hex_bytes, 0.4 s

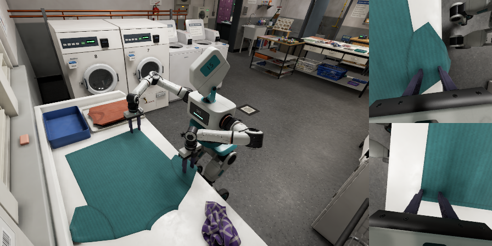R -309 866 1132, 0 100 0, -76 0 -65, 49. L 73 865 784, 0 100 0, 76 0 65, 50. Base. Camera 1731, 3 57 82, 100 -6 0

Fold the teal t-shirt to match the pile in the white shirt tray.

7FE8007FE80180F7FFAA18018018227F07F3801AC3800800800
